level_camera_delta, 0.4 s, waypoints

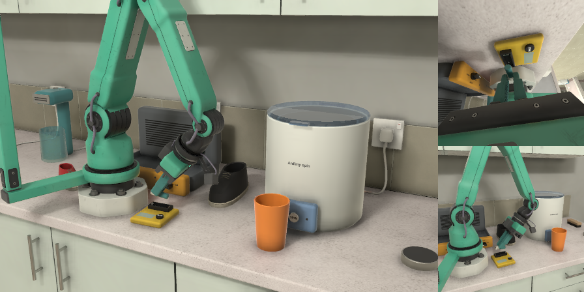R -141 413 1067, -54 78 32, -40 9 -91, 12. Camera 481, 0 28 96, 100 0 0

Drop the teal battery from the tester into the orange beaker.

R543453472493470456488
